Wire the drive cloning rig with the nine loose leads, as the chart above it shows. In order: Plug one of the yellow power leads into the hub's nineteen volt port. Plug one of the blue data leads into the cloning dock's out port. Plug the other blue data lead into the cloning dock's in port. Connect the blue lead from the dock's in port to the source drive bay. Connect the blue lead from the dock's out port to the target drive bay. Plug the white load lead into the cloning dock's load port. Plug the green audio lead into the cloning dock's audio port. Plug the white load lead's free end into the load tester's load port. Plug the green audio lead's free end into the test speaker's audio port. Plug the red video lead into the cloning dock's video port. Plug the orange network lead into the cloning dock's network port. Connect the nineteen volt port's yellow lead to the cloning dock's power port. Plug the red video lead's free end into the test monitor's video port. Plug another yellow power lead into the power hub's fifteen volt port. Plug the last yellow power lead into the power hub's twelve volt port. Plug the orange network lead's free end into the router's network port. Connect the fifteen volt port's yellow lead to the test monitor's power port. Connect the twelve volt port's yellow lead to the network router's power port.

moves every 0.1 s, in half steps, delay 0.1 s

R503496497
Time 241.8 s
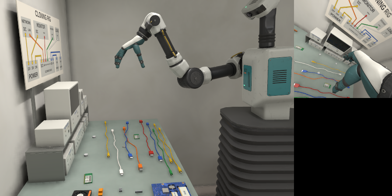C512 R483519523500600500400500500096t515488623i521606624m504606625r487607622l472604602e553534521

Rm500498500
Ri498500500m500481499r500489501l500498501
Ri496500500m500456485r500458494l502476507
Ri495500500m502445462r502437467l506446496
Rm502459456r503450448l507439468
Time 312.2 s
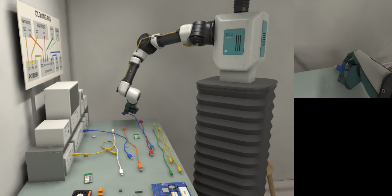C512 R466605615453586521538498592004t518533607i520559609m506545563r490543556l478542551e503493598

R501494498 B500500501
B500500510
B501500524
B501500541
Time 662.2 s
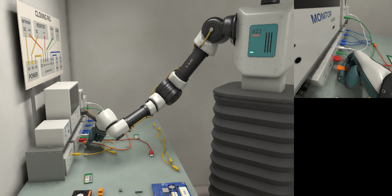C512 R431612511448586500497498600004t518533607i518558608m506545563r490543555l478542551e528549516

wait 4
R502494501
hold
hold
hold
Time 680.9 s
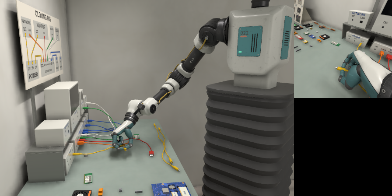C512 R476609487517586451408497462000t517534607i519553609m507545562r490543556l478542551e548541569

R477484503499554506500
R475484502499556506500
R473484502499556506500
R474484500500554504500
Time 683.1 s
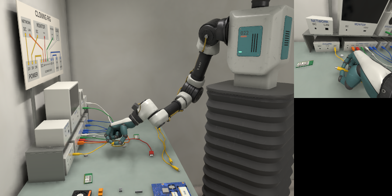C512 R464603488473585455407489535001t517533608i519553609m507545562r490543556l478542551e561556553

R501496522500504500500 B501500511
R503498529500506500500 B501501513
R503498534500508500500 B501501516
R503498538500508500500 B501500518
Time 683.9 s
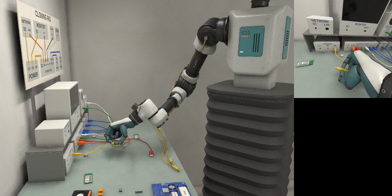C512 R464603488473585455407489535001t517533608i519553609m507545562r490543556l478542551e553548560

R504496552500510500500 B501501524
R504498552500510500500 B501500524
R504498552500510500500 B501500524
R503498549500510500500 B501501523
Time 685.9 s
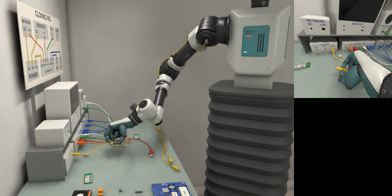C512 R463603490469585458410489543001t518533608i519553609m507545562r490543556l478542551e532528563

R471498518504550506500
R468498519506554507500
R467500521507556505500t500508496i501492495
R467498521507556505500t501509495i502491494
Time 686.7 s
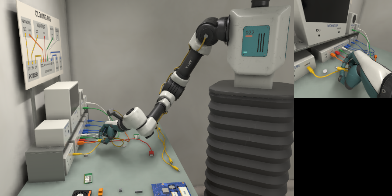C512 R449603500446584496460479589001t518533607i520553609m507545562r490543556l478542551e536550540

R454512511505536498500t501508496i501492495
R449518507505528498500t500507496i501493496
R448522504503520497500
R450524500502514496500t501509495i499492495
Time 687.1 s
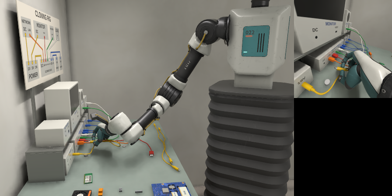C512 R440607503447584511482476595001t517533608i520553609m507545562r490543556l478542551e530553525

R457520499500512496500t502510495i502490494
R463516499502510496500t501511494i501489493
R478508499t501512493i500488492
Rt501511494i502489493
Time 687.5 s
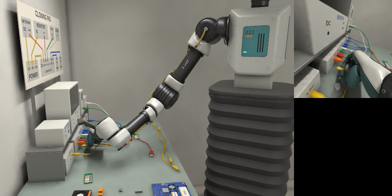C512 R431611503451586516489476596000t517534607i520553609m507545562r490543556l478542551e524553511

Rt501510495i501490494
Rt501507497i501493496
hold
hold
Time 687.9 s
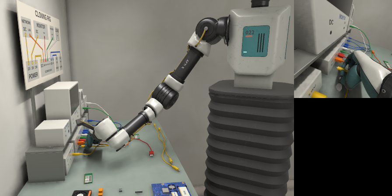C512 R431612503451586516488475596000t517534607i519553609m507545562r490543556l478542551e523552509

hold
hold
hold
R502494501
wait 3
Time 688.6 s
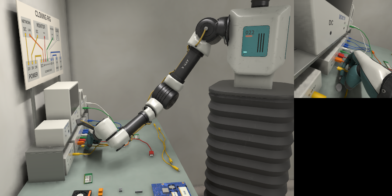C512 R431611503451586516488475596001t518533607i519553609m507545562r490543556l478542551e523552510

R501496498
R496496498498502499500
R494496499
R493496501
R493496501500502500500
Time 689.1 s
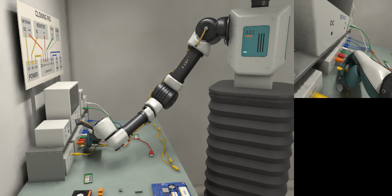C512 R430611503451586516489476597001t518533607i519553609m507545562r490543556l478542551e523552509

R491494501500504500500t500507496
R492494499
R494496499
R494496499
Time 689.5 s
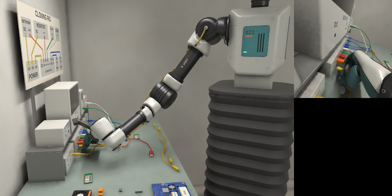C512 R428611503452586517491476597001t517534607i519553609m507545562r490543556l478542551e521551506

R492496499i502492495
R490496498t500508496i502491494
Rt500510495i502490493
Rt500508495i500491494
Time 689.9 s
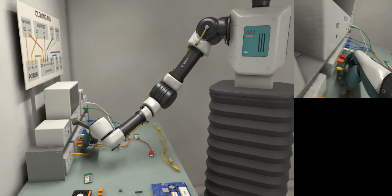C512 R427611503452586517491476597000t517534607i520553609m507545562r490543556l478542551e520550504

Rt501509495i500490494
Rt502510494i500489493
Rt503512494
Rt504513493i500488492
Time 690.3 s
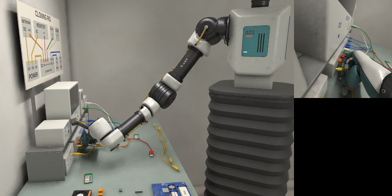C512 R427612503452586517491476597000t515534607i522552609m507545562r490543556l478542551e520550504

R500496500499500502500
R500496500499498506500
R499496502500498511500
R500496500500498511500
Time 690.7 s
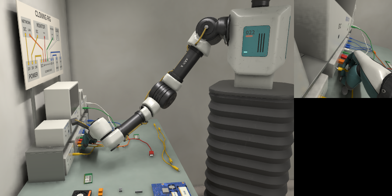C512 R427611503450585516491476597000t515534607i519553609m507545562r490543556l478542551e520550505

R498496499500498511500
R498496499500496511500
R498496499499496513500
R496494498497496512500
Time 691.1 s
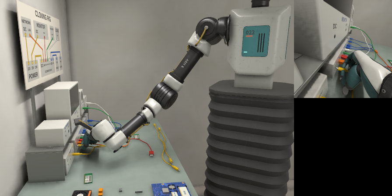C512 R426611503444582515491475596000t515534607i519553609m507545562r490543556l478542551e522551506

R496494498499498508500
hold
R499496497499500502500
hold
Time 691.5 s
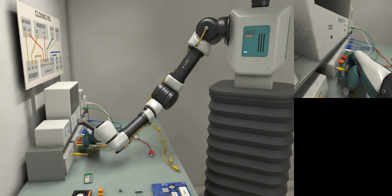C512 R426611503440578514490476596000t515534607i519553609m507545562r490543556l478542551e523552507

hold
Rt505514492i503486490
R501496498t505515491i504485489
hold
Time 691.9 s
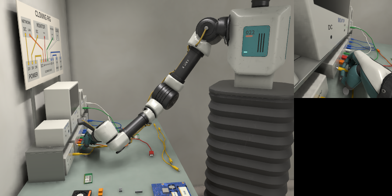C512 R426611503439578514490476597000t515534607i519553609m507545562r490543556l478542551e523552508

R503496499
R504496500
R506496501
R507496499
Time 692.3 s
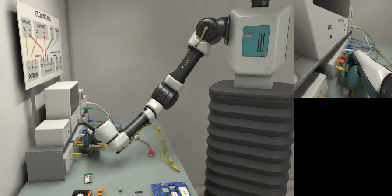C512 R426611503439578513490476597000t517534607i519553609m507545562r490543556l478542551e523552508

R509496499t502511494i502488492
Rt501507497i502492495
hold
Ri500491494
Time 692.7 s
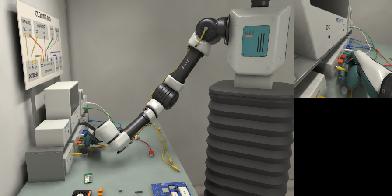C512 R427611503439578513491476597000t518534607i521553609m507545562r490543556l478542551e524553509

Rt501508496
hold
hold
hold
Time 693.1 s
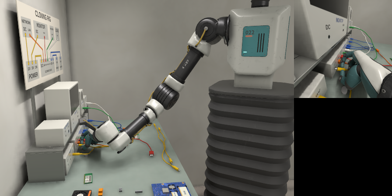C512 R427611503439578513491476597000t517533608i525552609m507545562r490543556l478542551e524553509

hold
Rt503509495
hold
hold
R517492501496498498500t503508496
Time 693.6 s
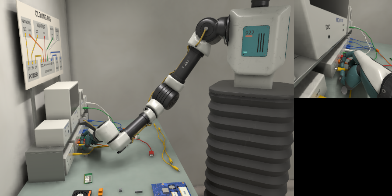C512 R427611503439578513491476597000t517533608i525552609m507545562r490543556l478542551e524553509

R532486503492494494500t503507496i496493495
R551482502489486491500
R562480498485480489500
R565486486487470490500i500492495
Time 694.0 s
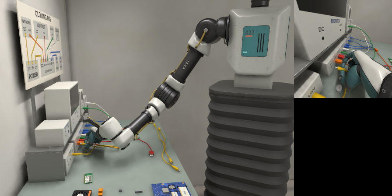C512 R432609503441581508486481597000t518534607i520553609m507545562r490543556l478542551e527553519

R557490474488464493500t501508496
R547498466492460494500t501509496
R544498462492458494500i502491494
R544500464494458493500t501510495i502490494
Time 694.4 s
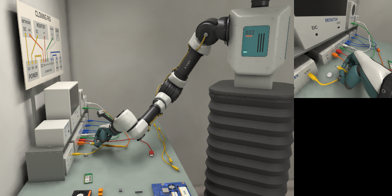C512 R444608498446584488464490593000t519534607i519553609m507545562r490543556l478542551e532550536

R544498464494458493500t501507497i502493496
R544498464494458493500i501493496
R541498465494460493500t500505498i500494497m500500501
R537504470496466494500i500494496m500500502r500500501l500500501
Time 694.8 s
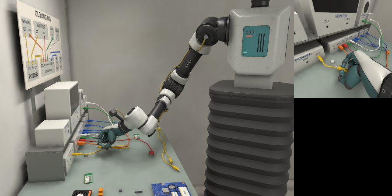C512 R452608491456585471439495579000t519534607i520553609m507545562r490543556l478542551e536547545

R531508474497472497500
R522512479497478497500
R517516481499484497500r500500501
R513518484498488499500m500499501
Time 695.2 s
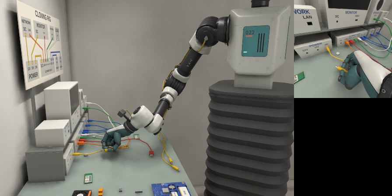C512 R459610486465586461425499566001t518534607i519553609m507545564r490543557l478542552e539545550

R511520485500490500500
R509520489500490500500
R509518489500490500500
R508512492
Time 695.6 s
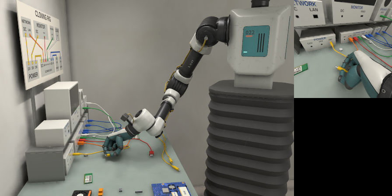C512 R461614483469586459420500560000t518534607i519553609m507544565r490543558l478542552e542548548

hold
R501498498
hold
hold
hold
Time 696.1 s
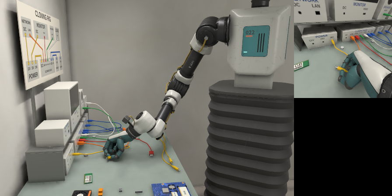C512 R462616482470586458418500557000t518533607i519553609m507544565r490543558l478542552e543548548

hold
R499498497
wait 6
R501502498
R501506498
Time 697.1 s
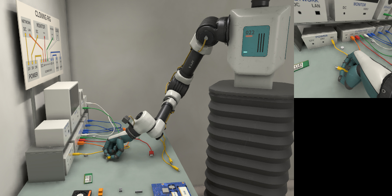C512 R462616482470586458418500557000t518533607i519553609m507544565r490543558l478542552e543548548

R501508498
R500506496
R501496498t500506497i501493496
Rm500501499r500500499
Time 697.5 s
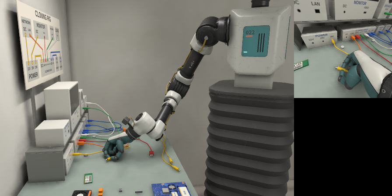C512 R462617482470585458418500557000t518534607i519553609m507544565r490543558l478542552e543549547

hold
Rm500501498l501500499
Rr500501499
hold
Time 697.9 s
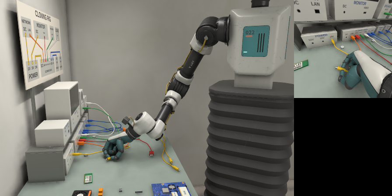C512 R462617482470586458418500557001t518534607i520553609m507545564r490542557l478542552e543549547

Rt500505498i500494497
Rt500502499i500497499
Rt500499500i500501500r500499500
Rt500497500i500503500
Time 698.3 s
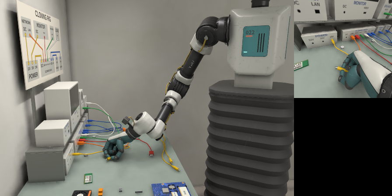C512 R462617482470586458418500557001t517534607i519553609m507545563r490543556l479542551e543549547

Rt500495500i500504500
Rt500491499i499513499m500499504r500499502l500499503
Rt500495500i499510499m500499506r500498506
Rt500500499m500500506l501498504
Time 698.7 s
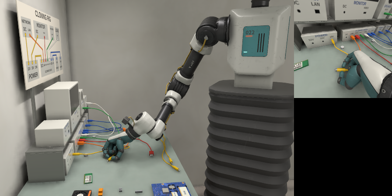C512 R462617482470586458418500557009t517528607i519560609m507545564r490542557l479541552e543549547

Ri499501499m500500506l500499504
Rm500499505r500500502
Rt500501500m500499504r500500502l500500503
Rr500500502
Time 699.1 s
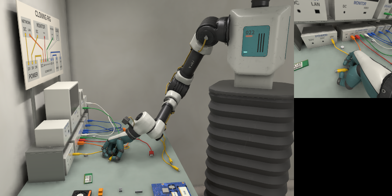C512 R462617482470586458418500557012t517527606i518566608m507544572r490540563l478539557e543549547

Rr500500502
Rr500500502l500500501
hold
hold
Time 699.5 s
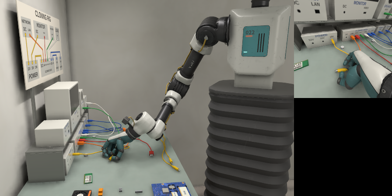C512 R462617482470586458418500557012t517528606i518566608m507543574r490540565l479539559e543549547

hold
R502498496500486500500
R503500497500474500500
R504500500500464500500
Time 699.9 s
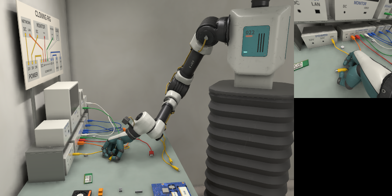C512 R462617482471585457417500556011t517528606i518566608m507543574r490540566l478539559e543548548

R504500500500464500500
R505498498500464500500
R505498498500466500500
R503498497500476500500l501500501
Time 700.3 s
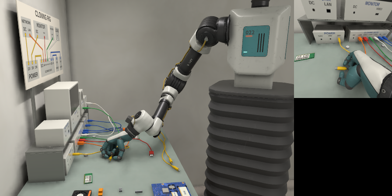C512 R463618482482586451406500534011t517528606i518566608m507543574r490540566l478539559e539542554

Rr499500501
hold
hold
hold
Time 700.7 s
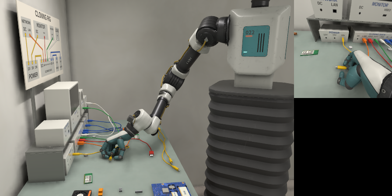C512 R463618482487586450403500524011t517528606i518566608m507543574r490540566l479539560e538540556

R497500497500488500500l500499500
R496502498500478500500t500505500i500495500
R496502498l500500499
R499500497500492500500i501495500r501500500l500501500
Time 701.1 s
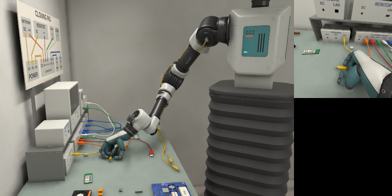C512 R463618482490586449402500518010t518529606i518565608m507543574r490540567l479538560e536539556

Ri501495500
Ri501495500
Rt499502500i500495500
Rt500502500i499500500
